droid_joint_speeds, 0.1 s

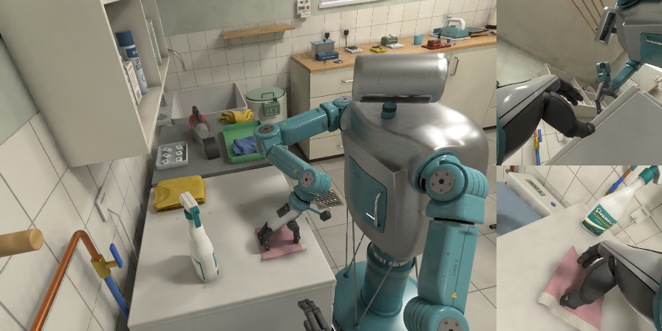R joints 96 3 -93 107 47 -101 106, 463 56 866, 1 0 -100, 100 -9 1, 74, tips 15 2 124, 21 91 125, 4 91 125. L joints 41 34 -18 42 154 -110 -104, 479 280 851, 5 -98 -17, 2 17 -98, 52, tips 15 -13 124, 21 -80 126, 4 -81 125. Torso joints 207. Base. Camera 652 665 1555, -16 -83 -53, -96 25 -10

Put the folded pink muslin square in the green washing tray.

[0.00, 0.00, 0.00, 0.00, 0.00, 0.00, 0.00, 0.23, 0.000, 0.000, 0.000, 0.000, 0.000, 0.000, 0.000, 0.000, 0.000, 0.00, 0.00, 0.00, 0.00, 0.00, 0.00, 0.00, 0.46, 0.000, 0.000, 0.000, 0.000, 0.000, 0.000, 0.000, 0.000, 0.000, 0.000, 0.000, 0.000, 0.00]
